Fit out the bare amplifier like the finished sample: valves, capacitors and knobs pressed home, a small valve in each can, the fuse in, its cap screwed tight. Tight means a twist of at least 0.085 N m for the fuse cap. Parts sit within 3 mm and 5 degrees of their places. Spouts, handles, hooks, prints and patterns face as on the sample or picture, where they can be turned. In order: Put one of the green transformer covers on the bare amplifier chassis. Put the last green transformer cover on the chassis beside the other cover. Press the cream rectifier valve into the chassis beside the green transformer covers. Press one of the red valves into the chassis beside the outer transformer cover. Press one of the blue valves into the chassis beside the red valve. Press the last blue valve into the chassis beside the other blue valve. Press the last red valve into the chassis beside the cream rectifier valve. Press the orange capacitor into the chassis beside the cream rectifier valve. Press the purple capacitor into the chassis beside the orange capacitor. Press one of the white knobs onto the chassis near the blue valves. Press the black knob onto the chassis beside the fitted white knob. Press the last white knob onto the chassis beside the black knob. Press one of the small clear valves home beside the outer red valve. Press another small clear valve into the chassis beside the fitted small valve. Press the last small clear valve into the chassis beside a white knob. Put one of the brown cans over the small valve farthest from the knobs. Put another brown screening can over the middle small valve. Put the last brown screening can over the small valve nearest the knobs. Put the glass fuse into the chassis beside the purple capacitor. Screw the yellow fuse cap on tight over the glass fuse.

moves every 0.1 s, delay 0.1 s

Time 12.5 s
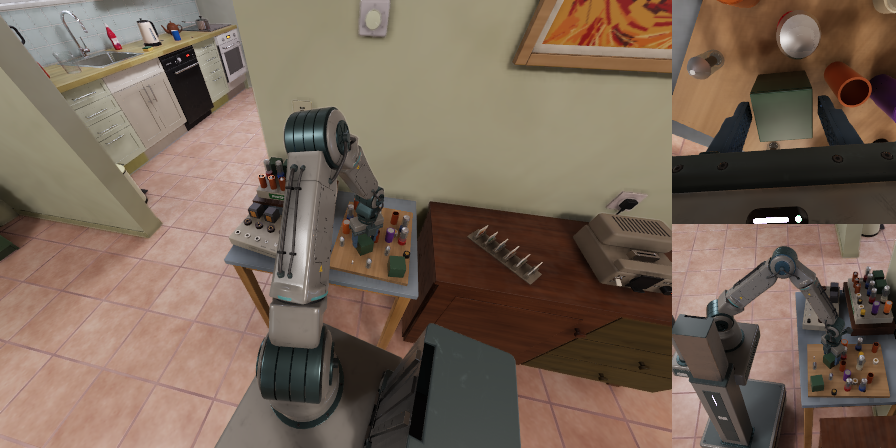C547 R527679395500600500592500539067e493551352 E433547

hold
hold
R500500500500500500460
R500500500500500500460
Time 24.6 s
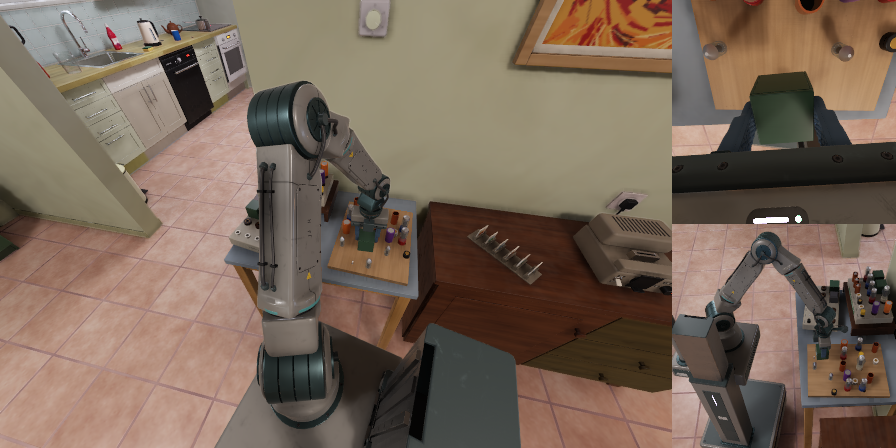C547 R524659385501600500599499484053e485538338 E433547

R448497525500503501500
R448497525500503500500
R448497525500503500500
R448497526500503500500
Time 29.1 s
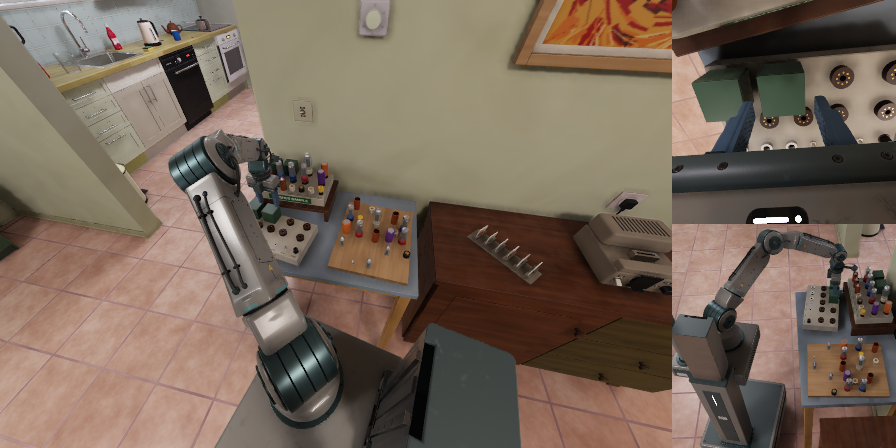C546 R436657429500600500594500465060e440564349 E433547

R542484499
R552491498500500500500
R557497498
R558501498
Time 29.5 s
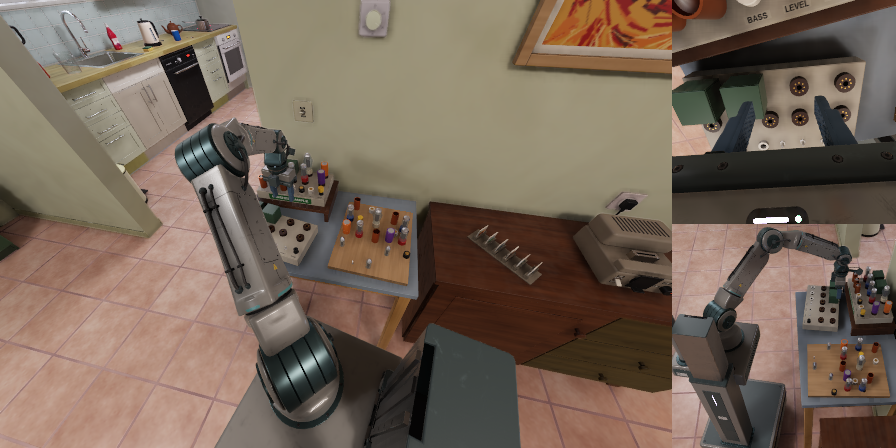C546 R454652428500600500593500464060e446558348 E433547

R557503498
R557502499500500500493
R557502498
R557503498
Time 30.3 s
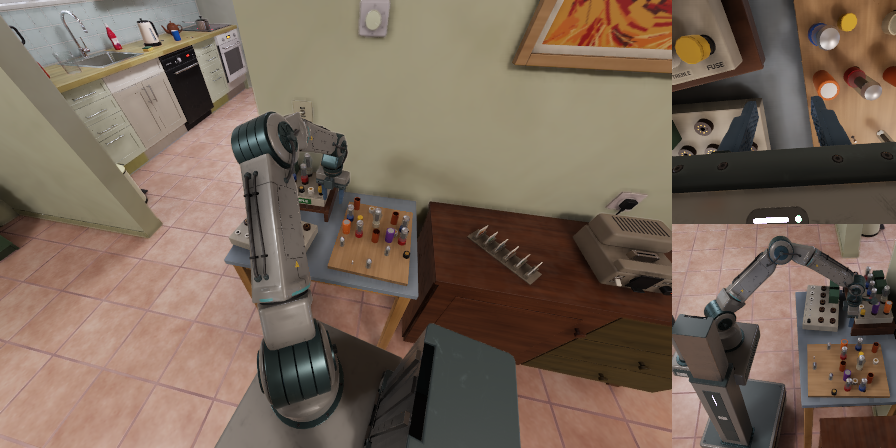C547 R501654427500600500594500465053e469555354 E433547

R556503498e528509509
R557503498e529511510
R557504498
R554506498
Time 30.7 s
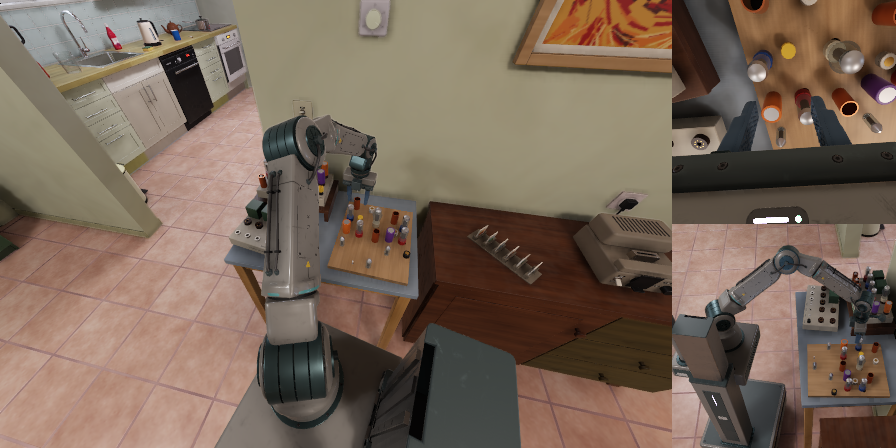C547 R524655426500600500594500465053e481558358 E433547

R546509499
R533512499
R518512500
R507509500
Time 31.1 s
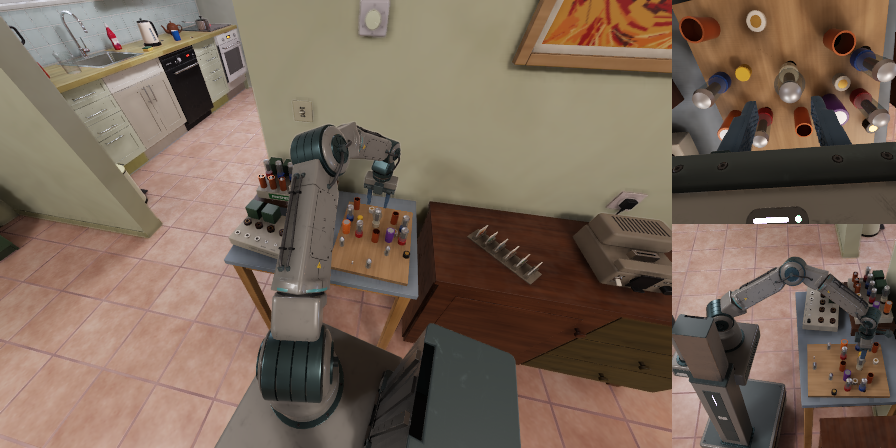C547 R541659426500600500593500465053e493564361 E433547

R502504500
hold
hold
hold
R500507500
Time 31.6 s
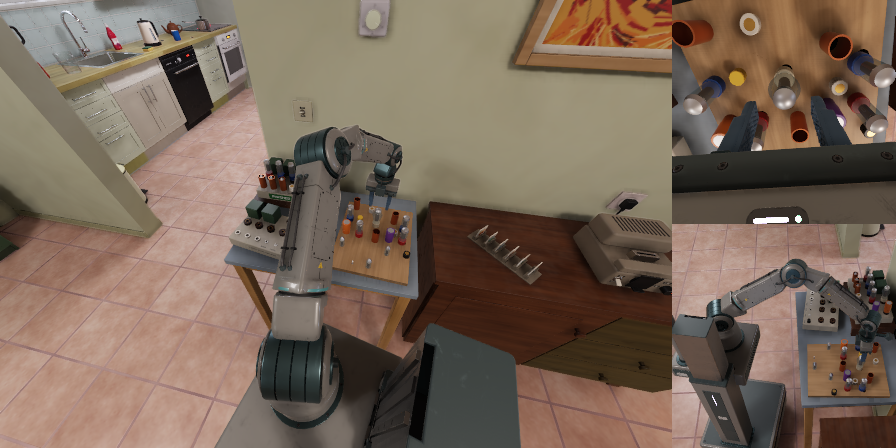C547 R543661426500600500594500465053e495565362 E433547

R500516500
R500529500
R500534500
R500530500
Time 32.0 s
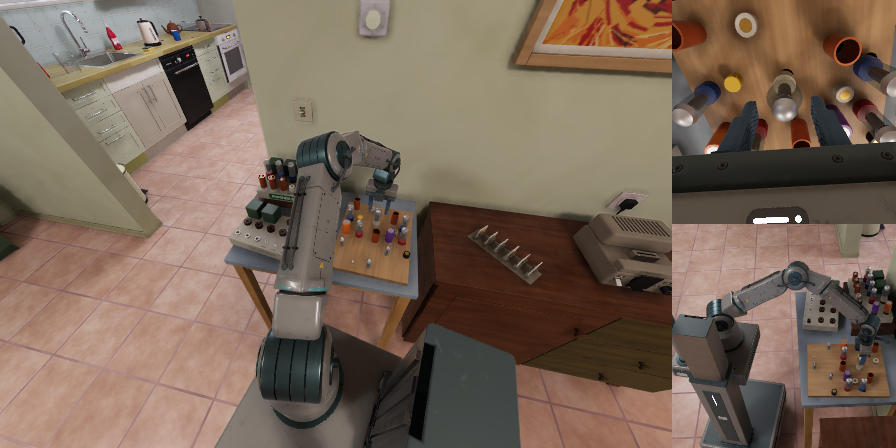C547 R543669426500600500594500465053e495568363 E433547

R500519500
R500508500
hold
R500500500
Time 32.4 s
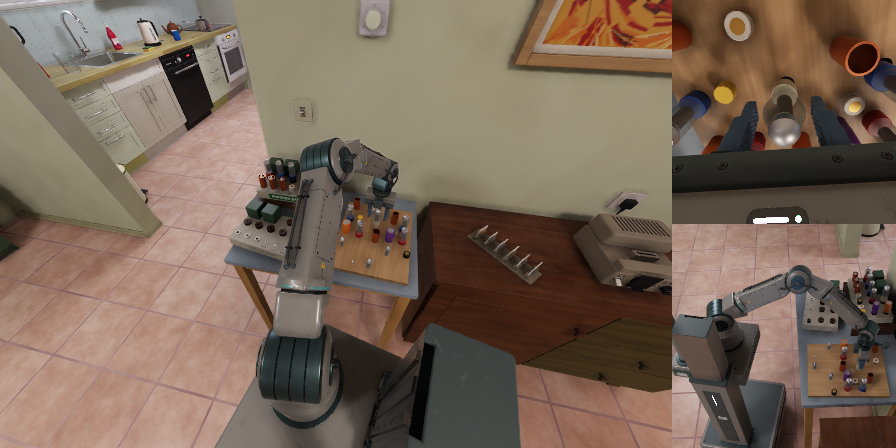C547 R543676426500600500593500465053e496573365 E433547

hold
R500500500500500500460
R500500500500500500460
R500500500500500500460
R500500500500500500490
R500499500500500500490
R500493500500500500490
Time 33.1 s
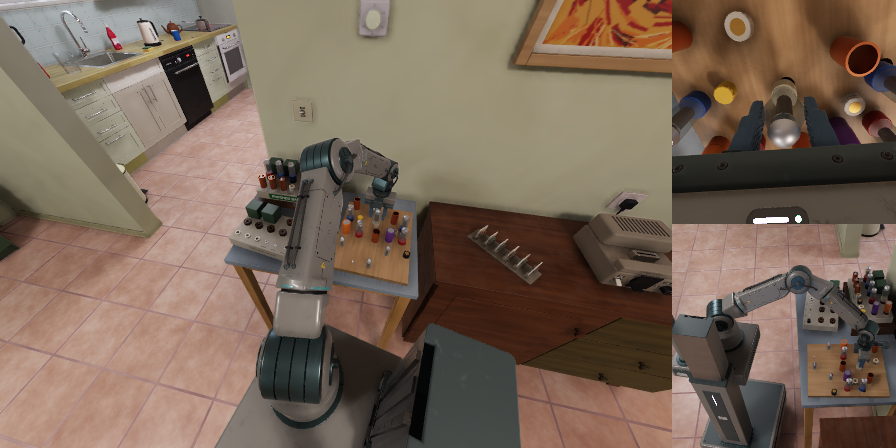C547 R543676426500600500593500465039e496573365 E433547

R499484500
R495472499
R489463499
R477462499
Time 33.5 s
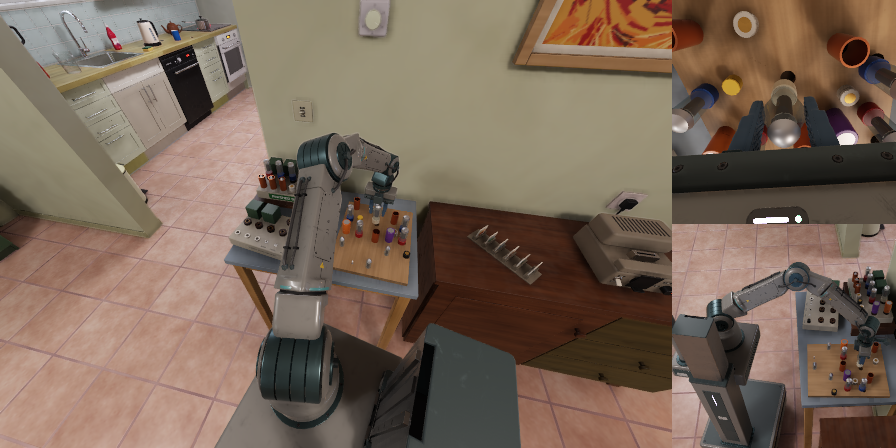C547 R541668426500600500593500464039e495569364 E433547

R464467498
R453477498e467480488
R448484498
R445492498
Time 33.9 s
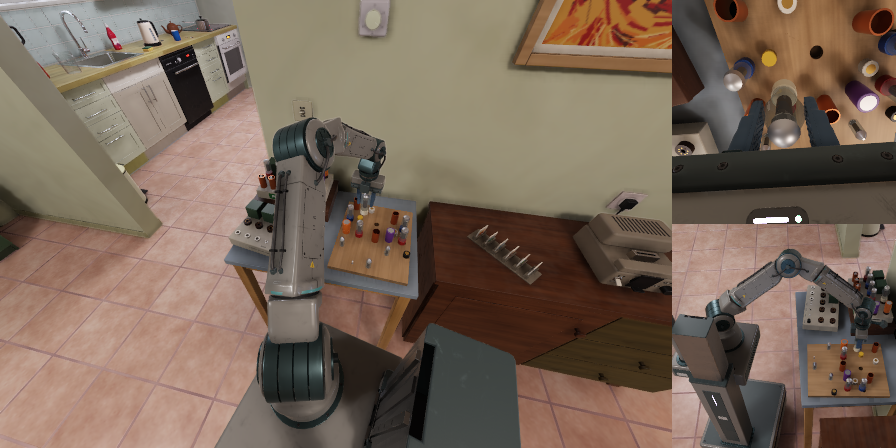C546 R526656425500600500594500465039e486559359 E433547

R445496498
R445500497
R444501497
R444502497
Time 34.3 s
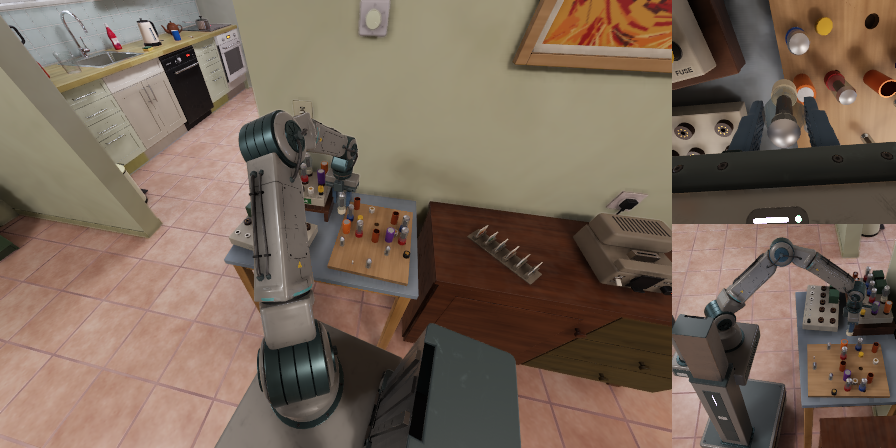C547 R503654424500600500593500465039e473554354 E433547

R444501498
R445502497
R445502497
R445503497
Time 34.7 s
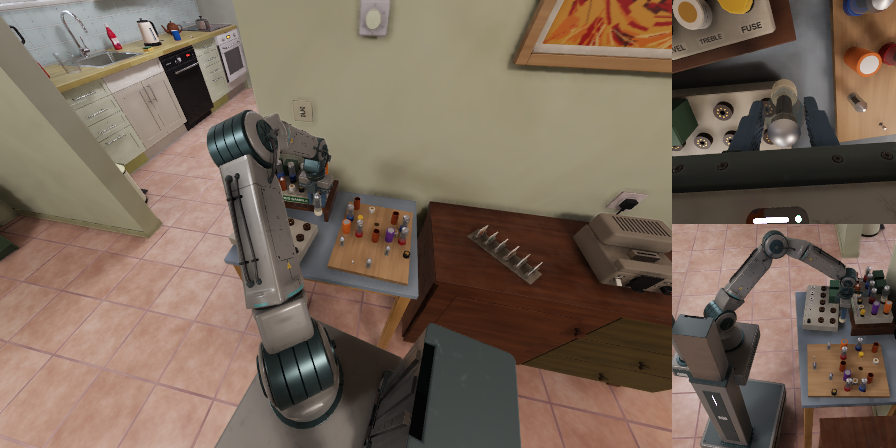C547 R480655423500600500594500465039e461553350 E433547

R446503498
R452505498
R460507498e478507496
R474509499
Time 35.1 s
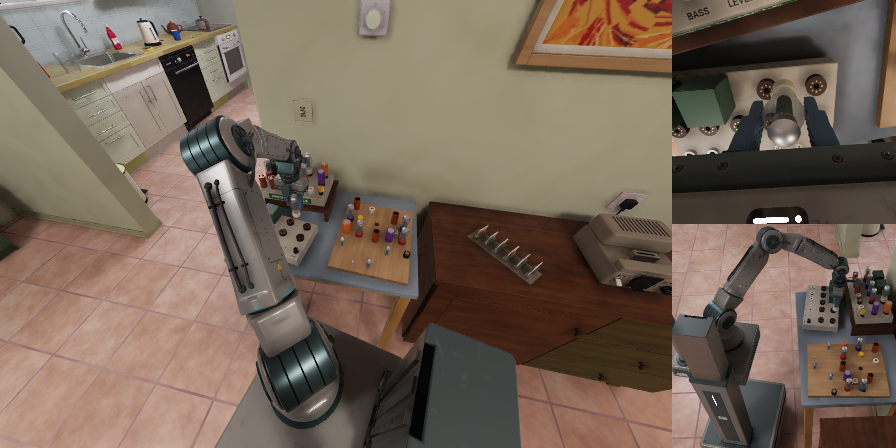C547 R460657422500600500593500465039e451554347 E433547

R486509499
hold
R499501500
hold
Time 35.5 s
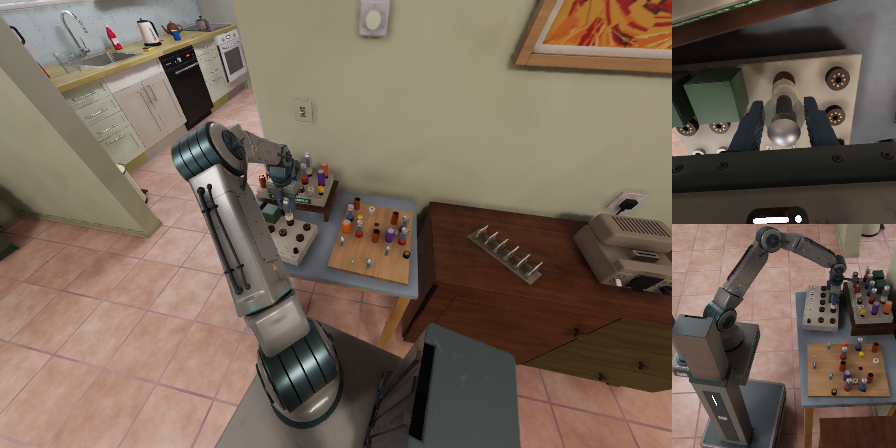C547 R454660422500600500593500464039e446556346 E433547

hold
R501503500
R501507500
R500511500
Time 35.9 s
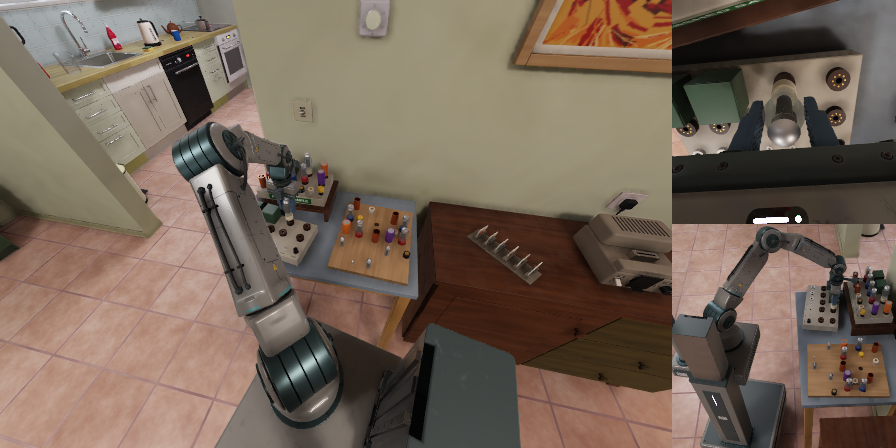C546 R454661422500600500594500465039e446557347 E433547

R500512500
R500510499
R500509500
R500510500
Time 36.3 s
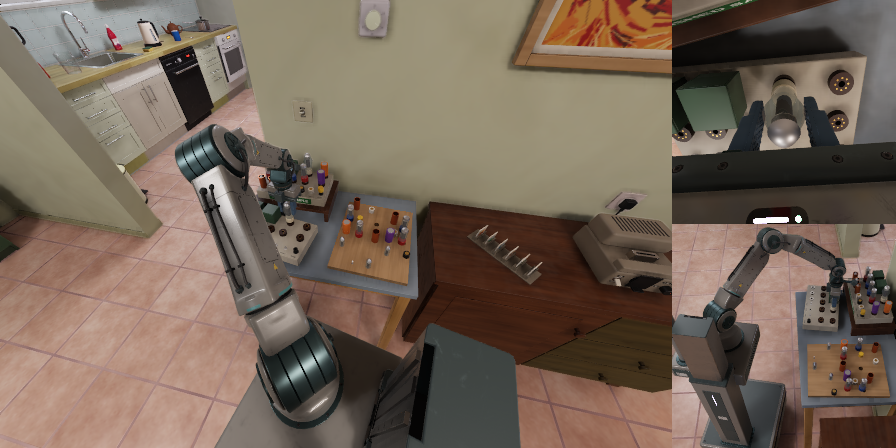C546 R454664422500600500594500465039e446558348 E433547

R500512500
R500514500
R500515500
R500514500
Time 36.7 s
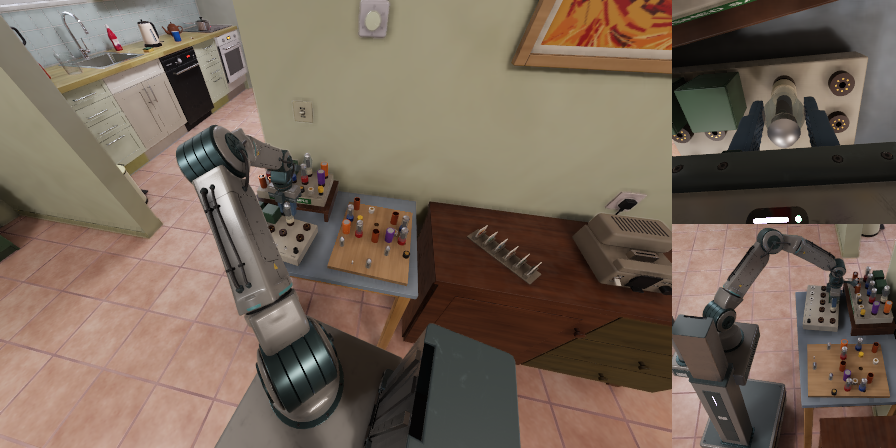C546 R454665423500600500594500465039e446559349 E433547

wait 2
R500509500
R500506500
R500502500
R500499500
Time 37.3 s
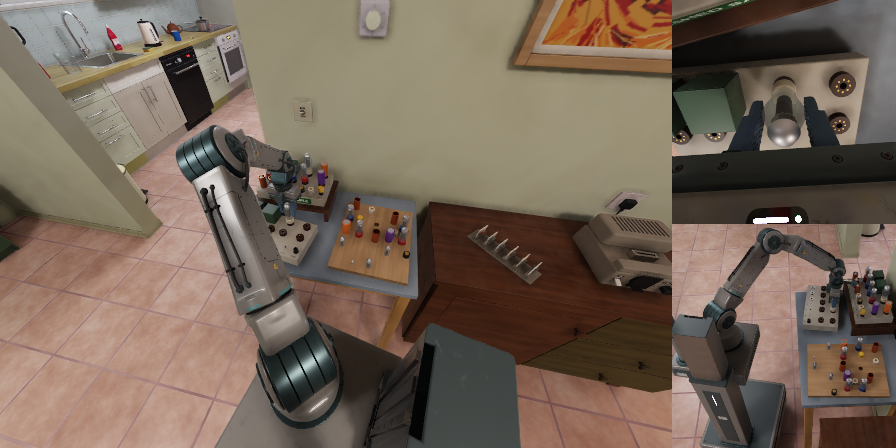C546 R454665422500600500594500465039e446559349 E433547

hold
R500498500
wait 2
R500499500500500500510
R500499500500500500509
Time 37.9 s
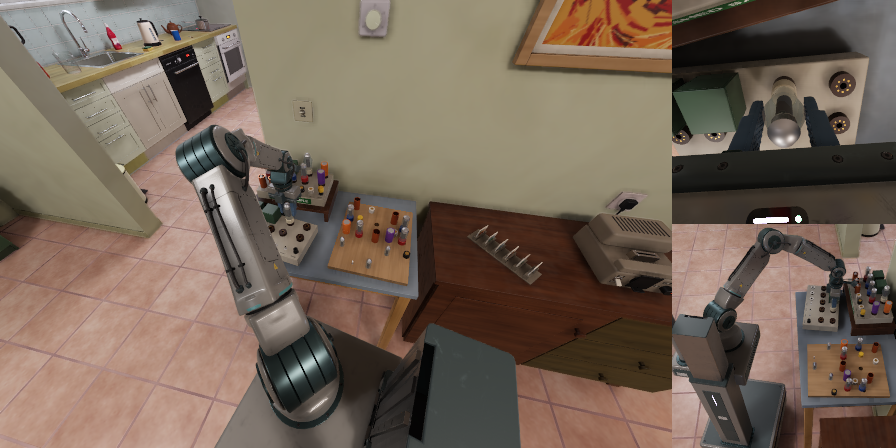C547 R454665422500600500594500465042e446559348 E433547

hold
hold
R500496500
R500490500
R500479500
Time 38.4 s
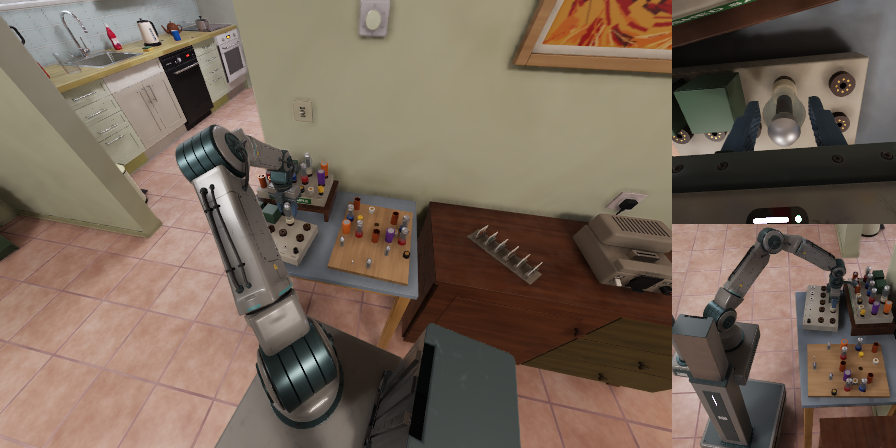C547 R454665422500600500594500465048e446558348 E433547

R500467499
R504462499
R510466498
R522475497
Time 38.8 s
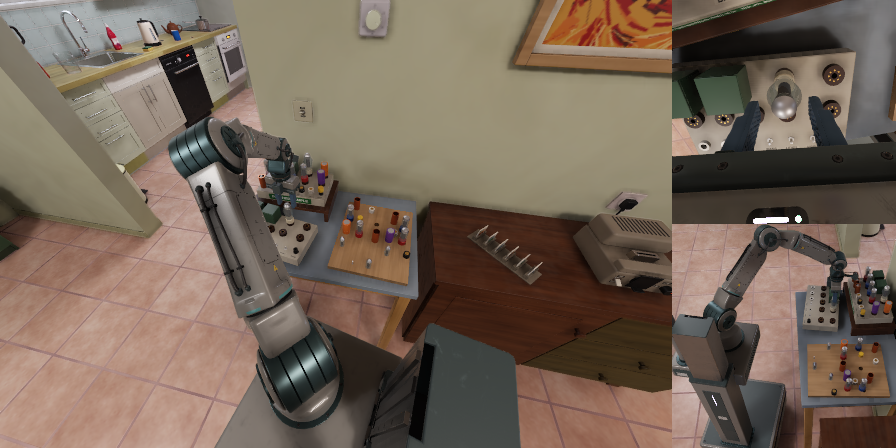C546 R454653422500600500594500465048e448553344 E433547

R537484495
R549492493
R554498493
R554503492500500500491
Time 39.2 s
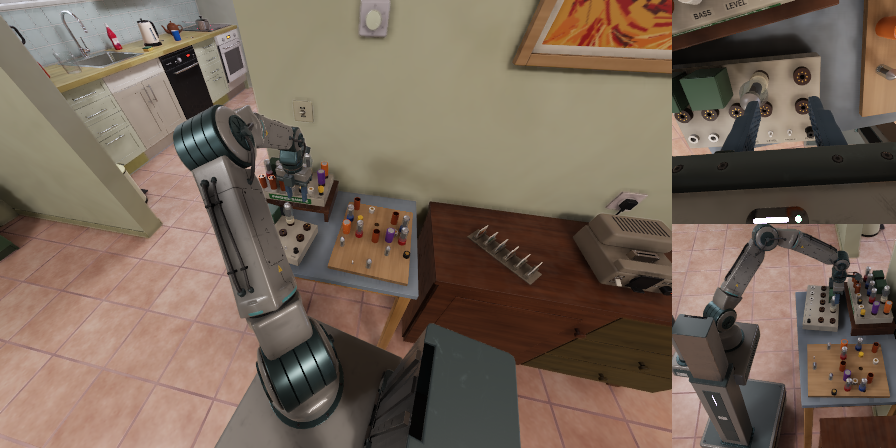C546 R468645420500600500594500465048e455547342 E433547

R554505492
R555505492
R555505493e521502508
R554507493
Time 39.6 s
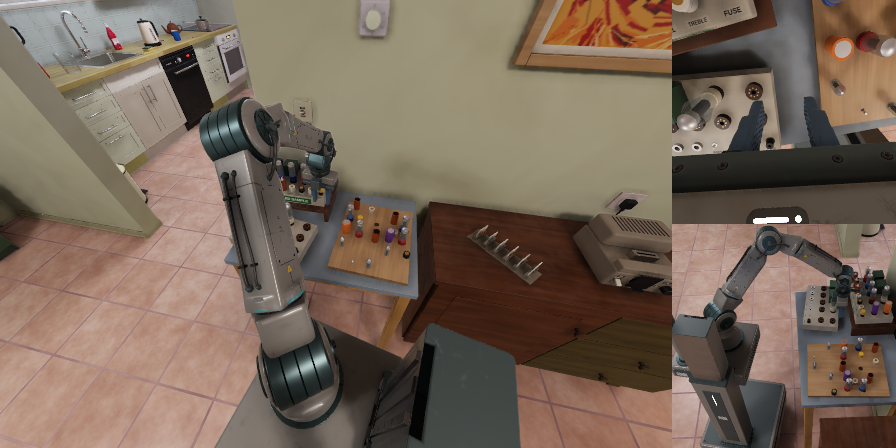C547 R490647417500600500594501465039e465545344 E433547

R553510492
R551516493
R548522493
R538530495
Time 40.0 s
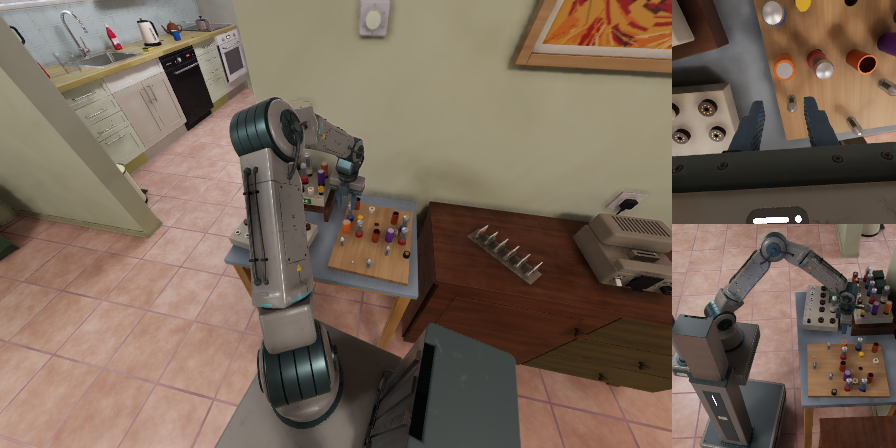C546 R512651414499600500594501465039e474547348 E433547

R524537496
R511541499
R504540500
R501533500
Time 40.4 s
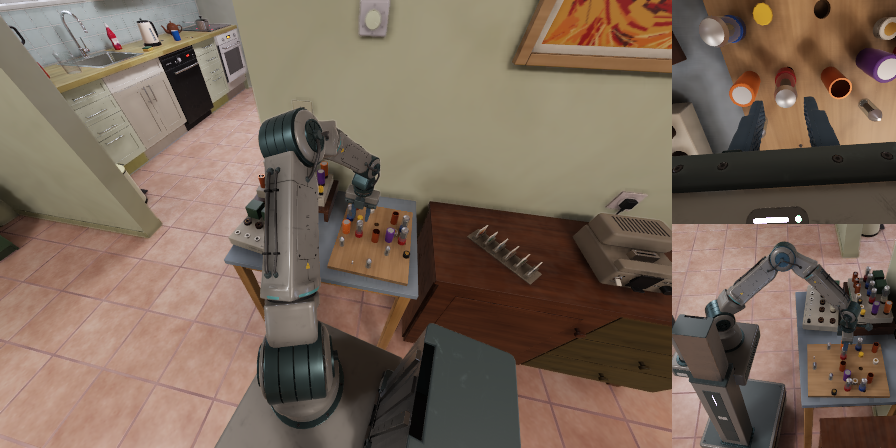C547 R524665412499600500594501465039e482554355 E433547

R500523499
R499512500
R500504500
hold
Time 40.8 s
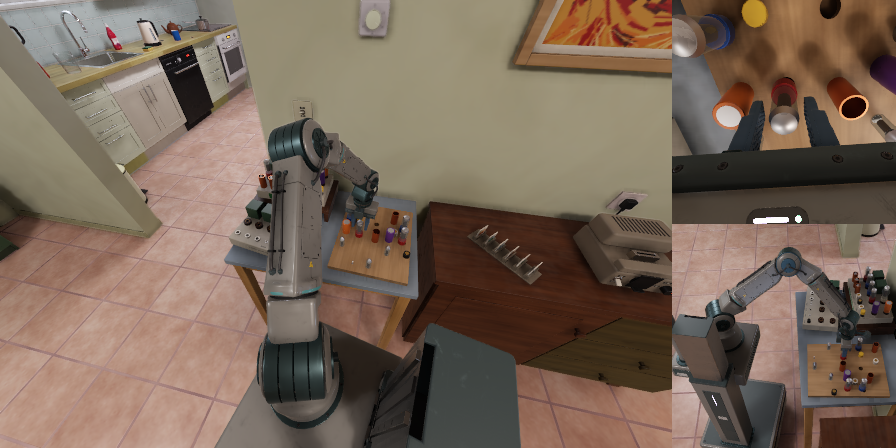C547 R524676412500600500594500465039e484560359 E433547

hold
hold
R500500500499500500461
hold
hold
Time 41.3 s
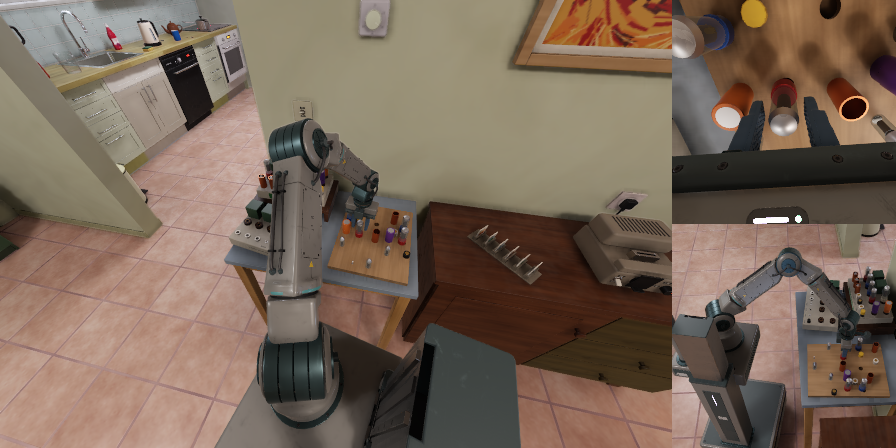C547 R524676412500600500594500465027e483560359 E433547

hold
R499496500
R499489500
R499475500
R499460500501500500500
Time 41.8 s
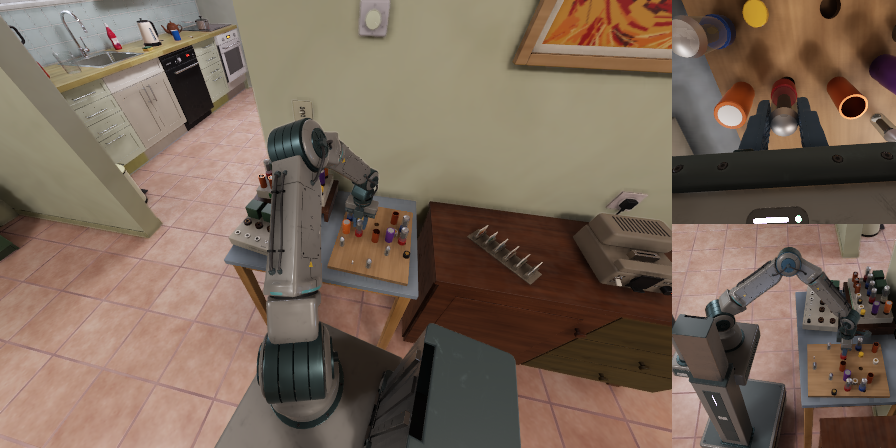C547 R524674412500600499594500465026e483559358 E433547

R493451500
R486450501
R475455502
R466460503
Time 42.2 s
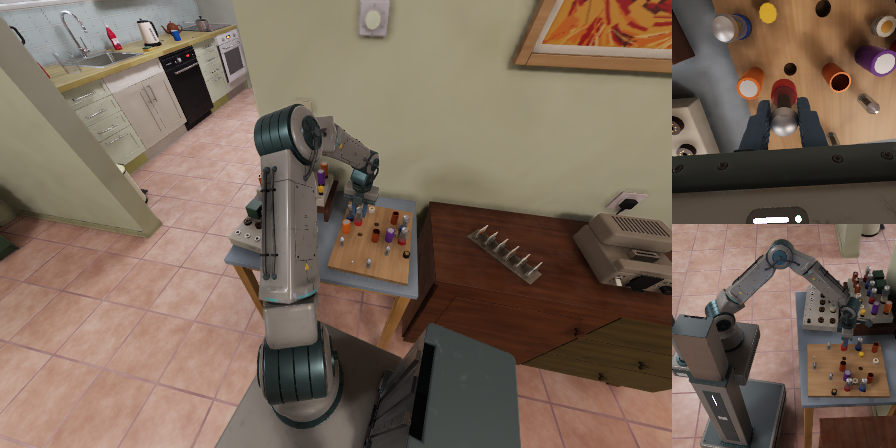C546 R521656413500600501594501465026e480549351 E433547

R456466504
R450473505e473489484
R446479505e472493486
R444484505
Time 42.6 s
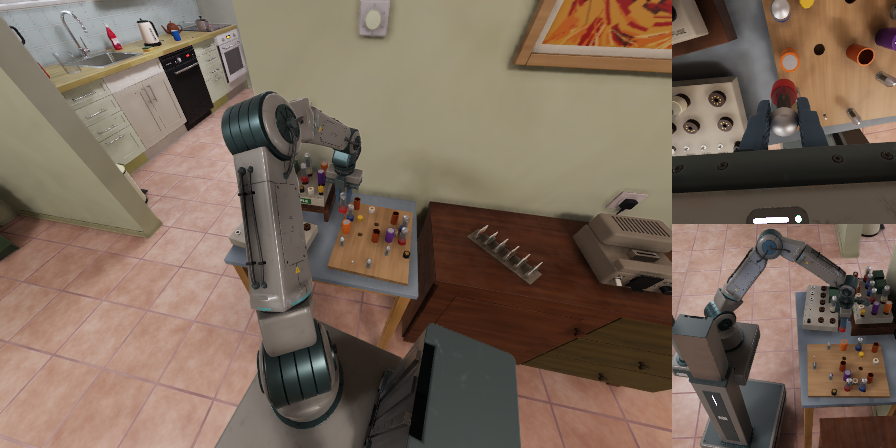C546 R504641414500600500594500465026e471543343 E433547

R443488505
R442492505
R441494505
R442495505
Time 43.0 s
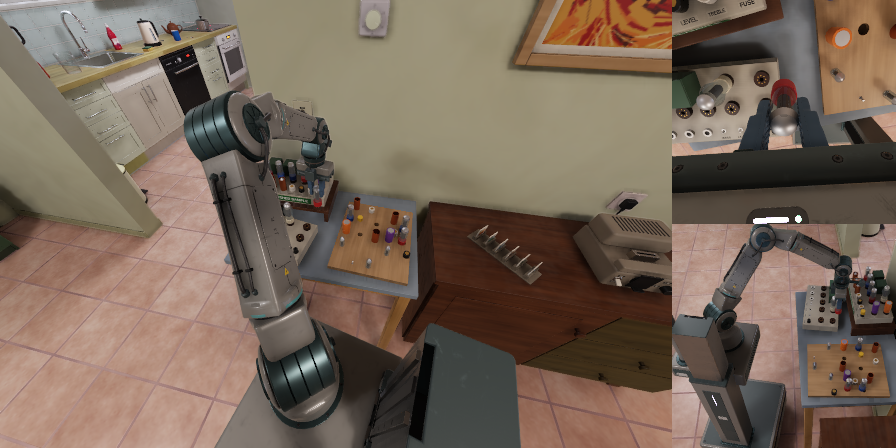C547 R481636416500600500594500465026e460542338 E433547

R442495505
R442495506
R442496505
R442498505
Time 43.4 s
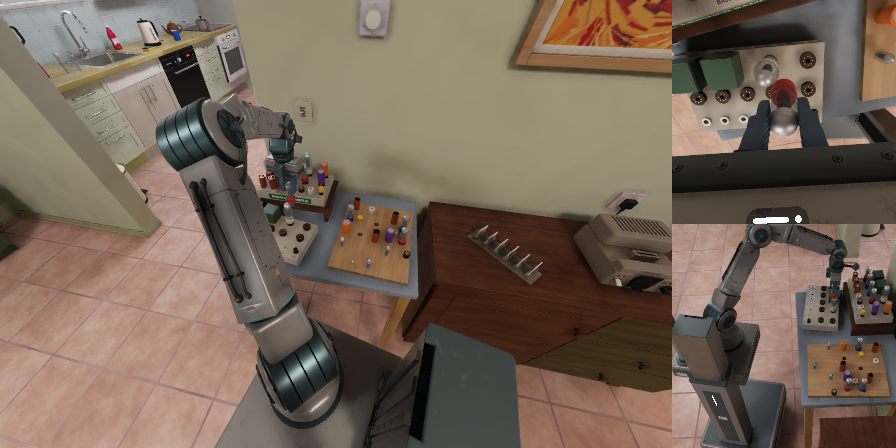C547 R457634418500600500594500465026e451544336 E433547

R442501505
R442505505
R444511505
R447518505
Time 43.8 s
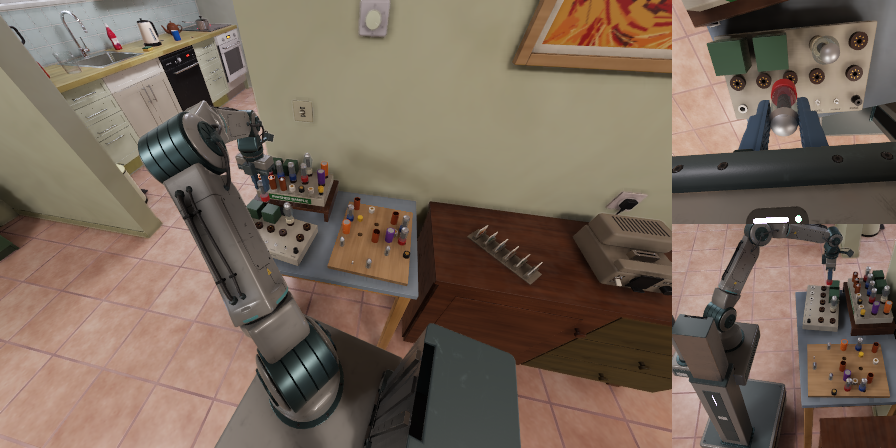C547 R433634420500600500594500465026e442549337 E433547

R455526504
R464534503
R475539502e482526508
R486541502
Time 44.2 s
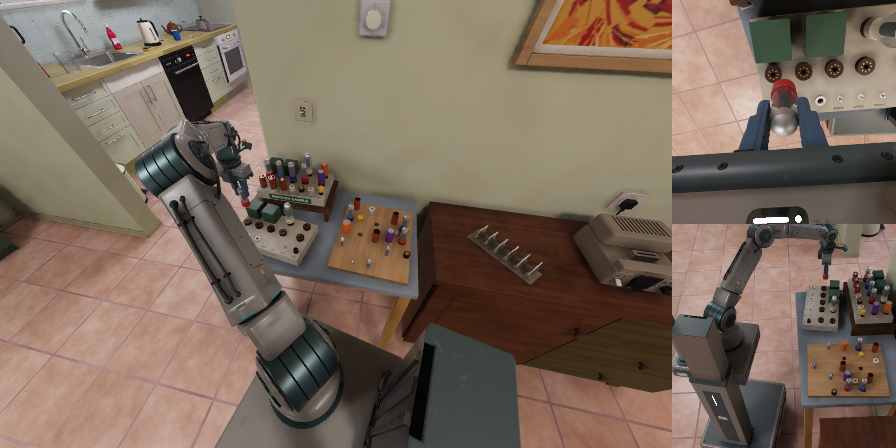C547 R414645422500600500594500465026e434560340 E433547

R494535501
R499524500
R500513499500500500500
hold
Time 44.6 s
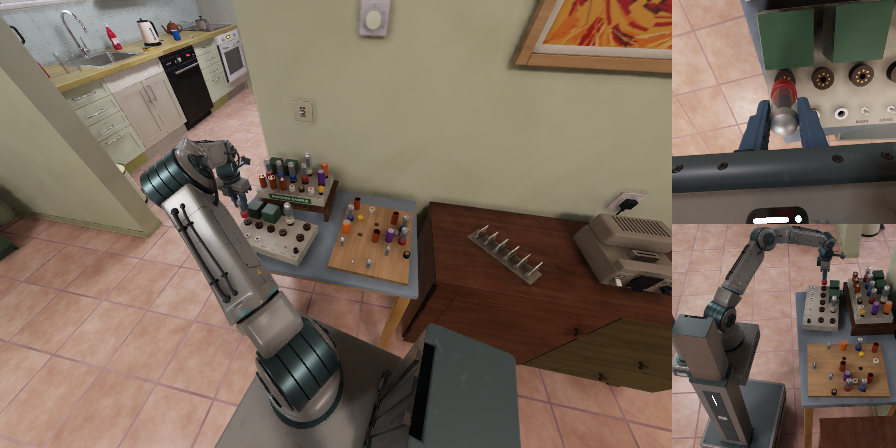C547 R410659422500600500594500465026e429567343 E433547

R500501500
hold
hold
R501503500
R502507500
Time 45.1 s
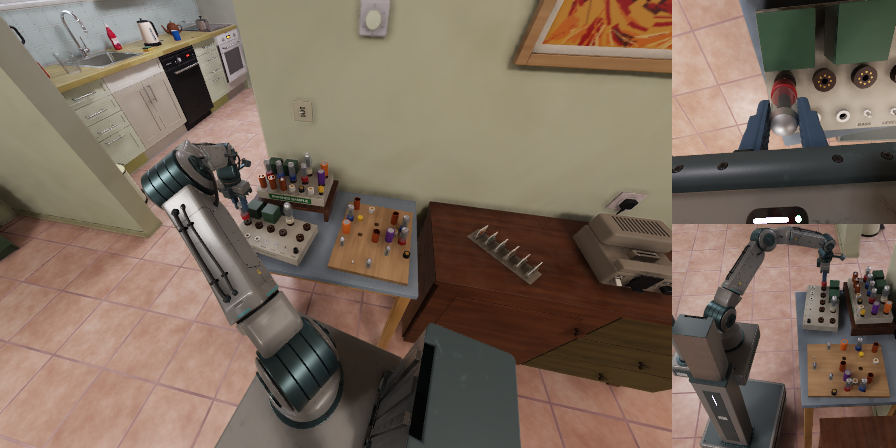C547 R410660422500600500594500465026e429568343 E433547

R501510500
R500510500
R500509500
R500510500
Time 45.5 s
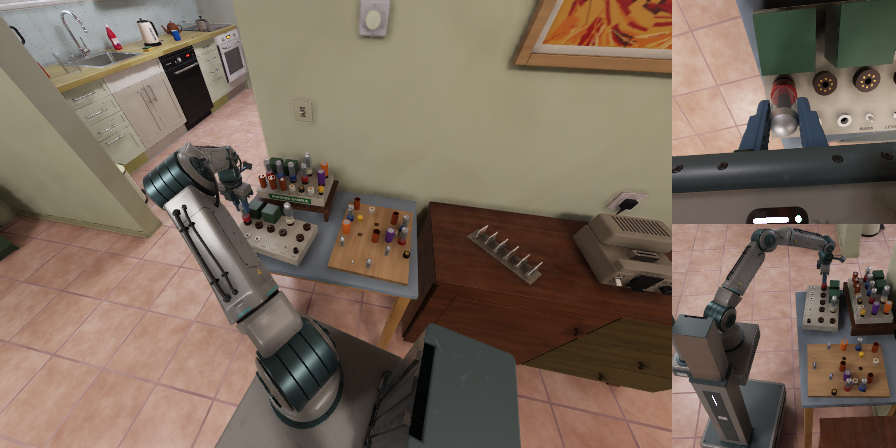C546 R410663422500600500594500465026e429569344 E433547

R500510501
R500512501
R500513501
R500515501
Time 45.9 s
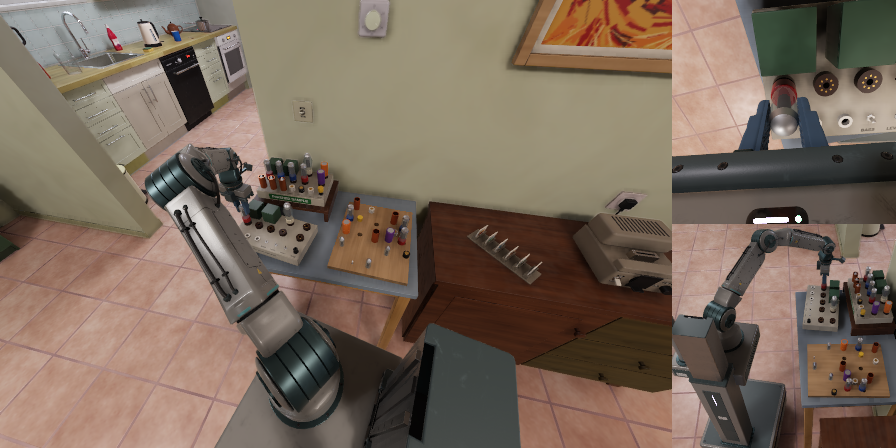C546 R410664423500600500594500465026e429570345 E433547

hold
hold
R500508500
R500506500
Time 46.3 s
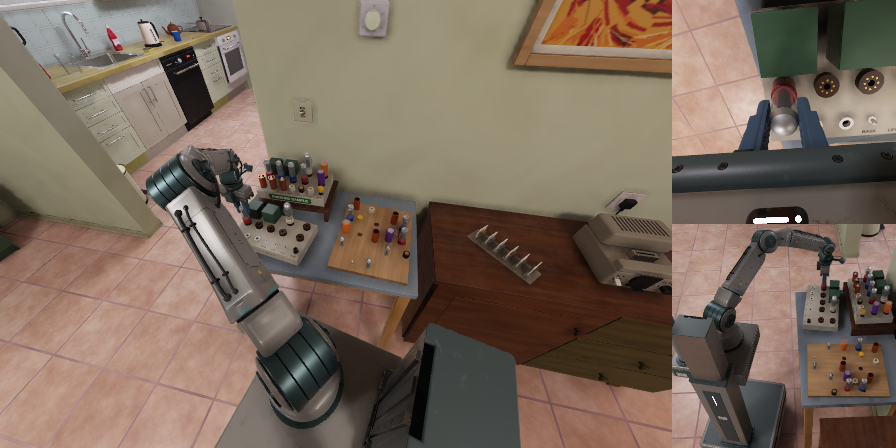C546 R410665423500600500594500465026e428571345 E433547

R500502500
R500499500
R500498500
hold
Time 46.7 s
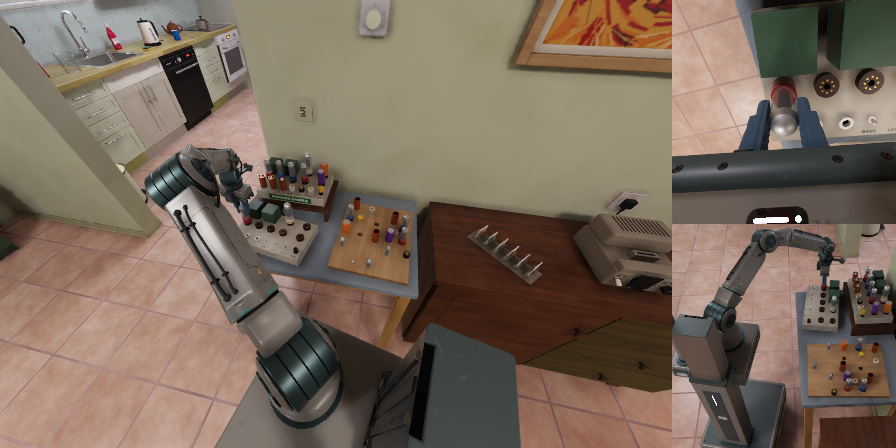C547 R410665422500600500594500465026e429570344 E433547

hold
R500498501500500500510
R500498501500500500508
R501500500
hold
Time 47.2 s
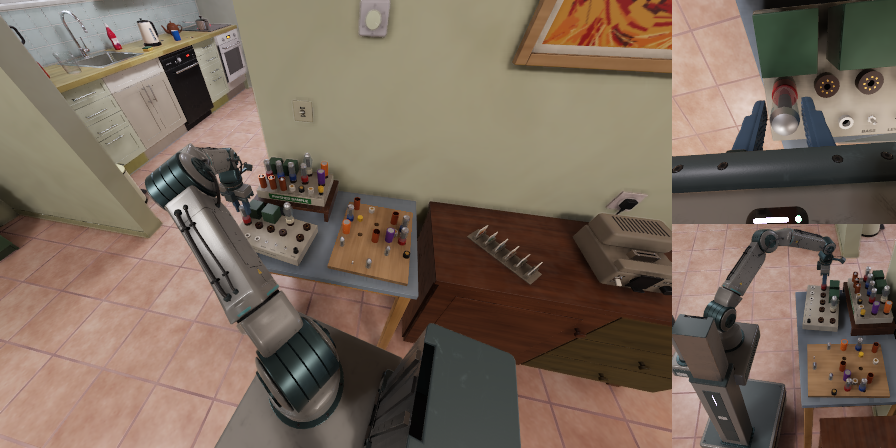C547 R410665423500600500594500465034e429570344 E433547

R500497499
R500489500
R500478500
R500466500
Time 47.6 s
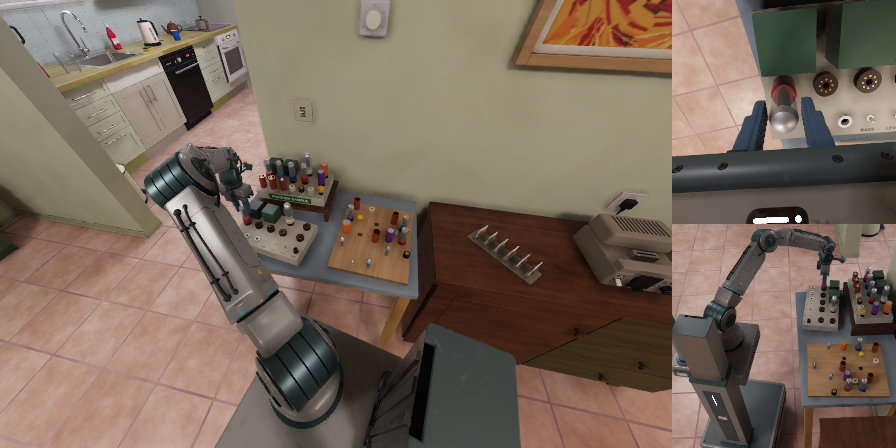C547 R411663422500600500594500465034e429569344 E433547

R503462500
R510466501
R523476503
R538484504
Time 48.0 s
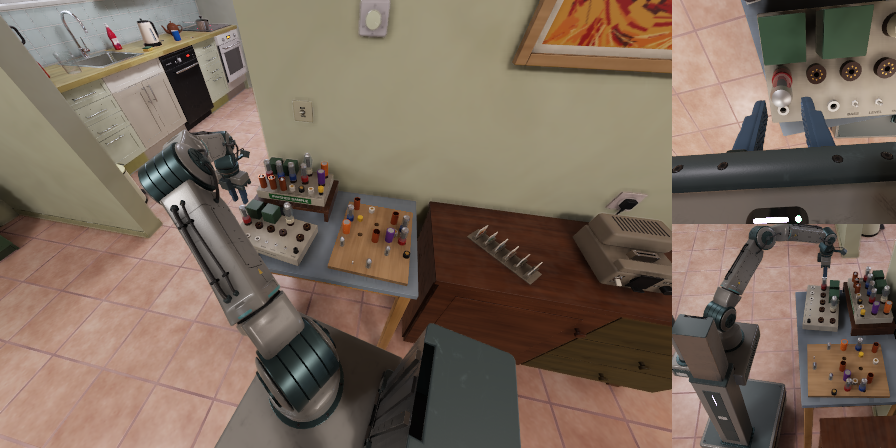C546 R412649423500600500594500465034e432563341 E433547

R550493506
R554499506
R555504507
R555505506
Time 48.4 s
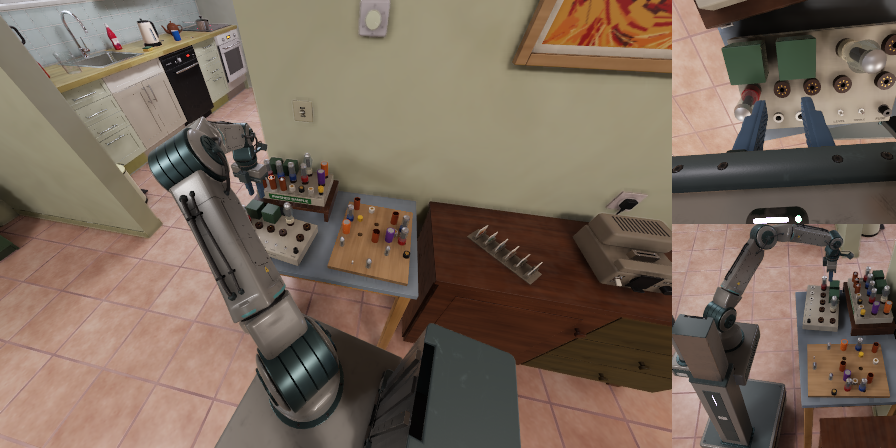C547 R430645425500600500594500465034e440557342 E433547

R555505506500500500506e519497509
R555505506
R555506506
R555506507
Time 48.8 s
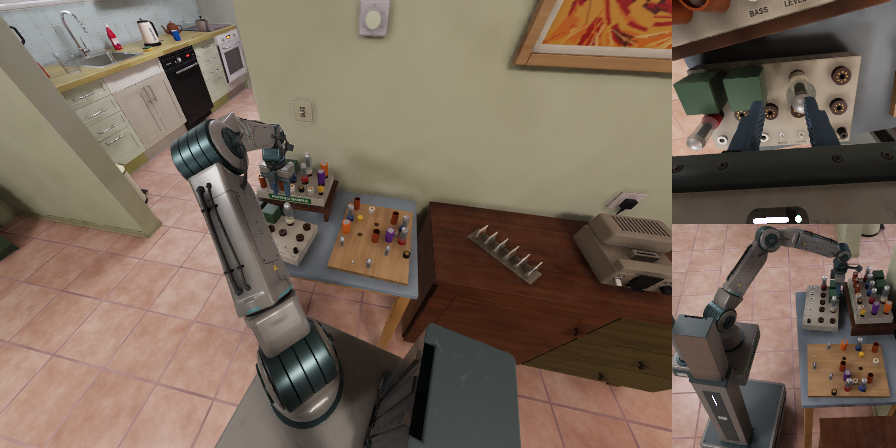C547 R453647427500600500594500465040e448555346 E433547

R555506507
R554506506
R555505506
R555505506
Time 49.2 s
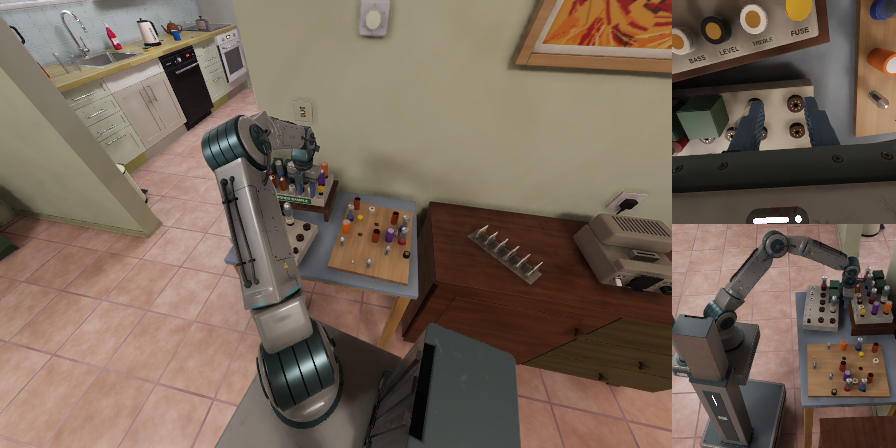C547 R476650430500600500594500465040e459556351 E433547

R555506507
R554508507
R553511506
R550516505
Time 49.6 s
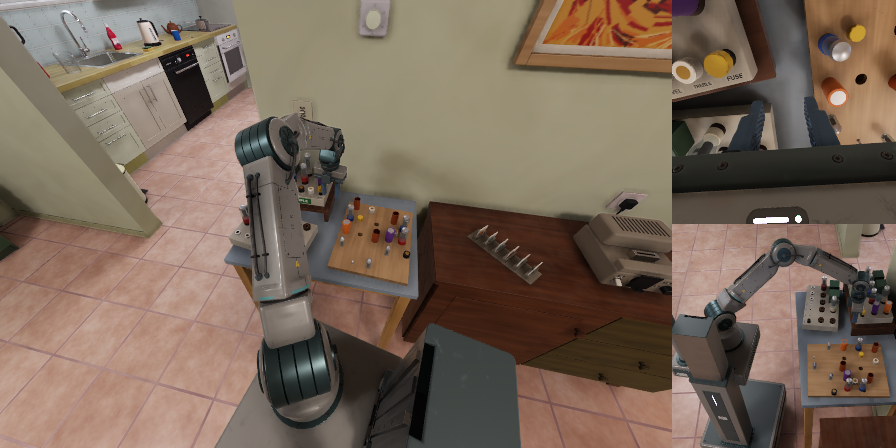C547 R498652433500600500594500465040e471559357 E433547

R539523504
R525530503
R512535502
R504537500
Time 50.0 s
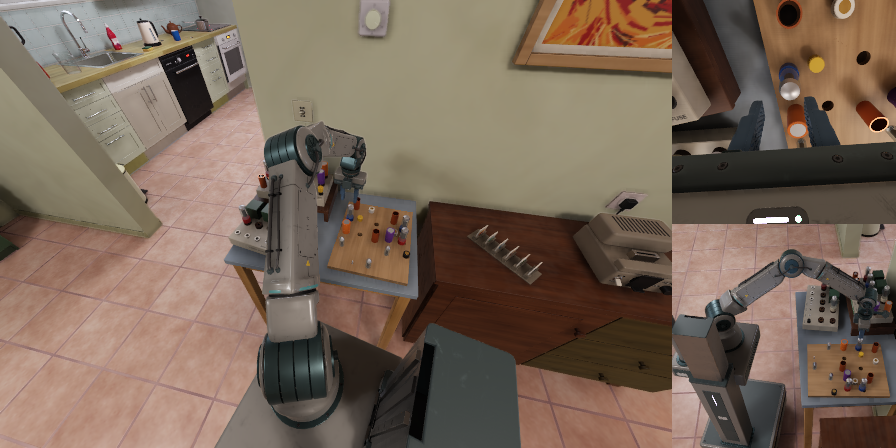C547 R515661435499600500594500465040e480566362 E433547

R501532500
R500523500
R499512500
R499504500
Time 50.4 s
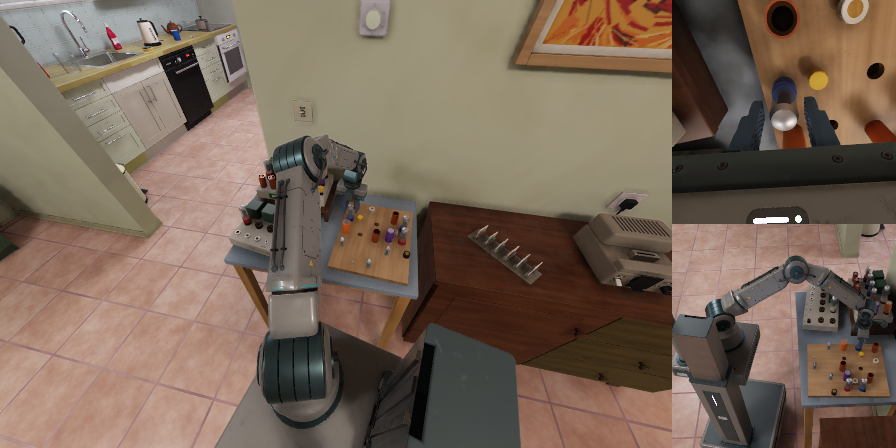C547 R516674435500600500594500465040e482573366 E433547

hold
hold
R500500500500500500460
hold
